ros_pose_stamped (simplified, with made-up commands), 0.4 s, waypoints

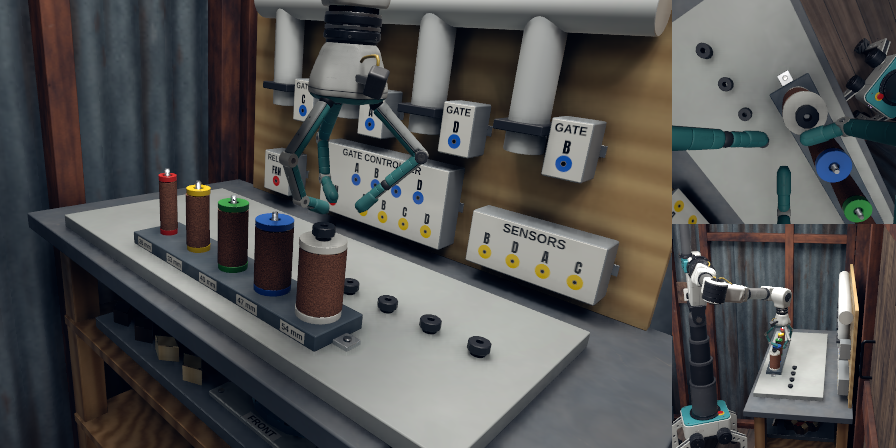R 353 -490 991, 0 0 -100, -6 100 0, 38, tips 0 -25 167, 22 12 167, -22 13 167. Base. Camera -221 -640 1196, 91 24 -32, 28 -96 7
pose: {position: {x: 0.3529, y: -0.4902, z: 0.9913}, orientation: {x: 0.032, y: -1.000, z: 0.000, w: 0.001}}
gripper: {position: 0.0378}
thumb: {thumb_x: 0.0000, thumb_y: -0.0252, thumb_z: 0.1673}
index: {index_x: 0.0222, index_y: 0.0124, index_z: 0.1674}
middle: {middle_x: -0.0220, middle_y: 0.0125, middle_z: 0.1671}
base: {forward: 0.0000, left: 0.0000, turn_left: 0.000}

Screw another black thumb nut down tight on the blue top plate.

pose: {position: {x: 0.3784, y: -0.4925, z: 0.9789}, orientation: {x: 0.473, y: -0.881, z: 0.001, w: -0.002}}
gripper: {position: 0.0384}
thumb: {thumb_x: 0.0000, thumb_y: -0.0257, thumb_z: 0.1673}
index: {index_x: 0.0224, index_y: 0.0126, index_z: 0.1675}
middle: {middle_x: -0.0221, middle_y: 0.0125, middle_z: 0.1670}
base: {forward: -0.0001, left: 0.0001, turn_left: 0.000}
